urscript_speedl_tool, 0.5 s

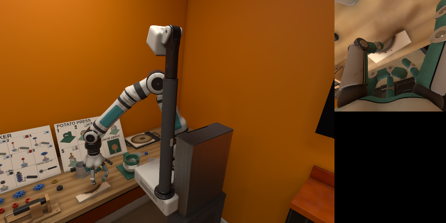R -346 677 811, -2 100 1, 71 2 -70, 63, tips 0 -39 147, 112 -37 129, 24 33 147, -23 31 147, 20 7 93. Base. Camera 767, 2 34 94, 100 -5 0

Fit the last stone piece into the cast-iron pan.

speedl(in_tool([-0.035, 0.022, 0.069, -0.02, 0.02, -0.08]), a=5)
rq_move(153)
set_thumb([0.000, 0.000, 0.000])
set_index([0.000, 0.000, 0.000])
set_middle([0.000, 0.000, 0.000])
set_ring([0.000, 0.000, 0.000])
set_little([0.000, 0.000, 0.000])
set_base([0.000, 0.000, 0.000])
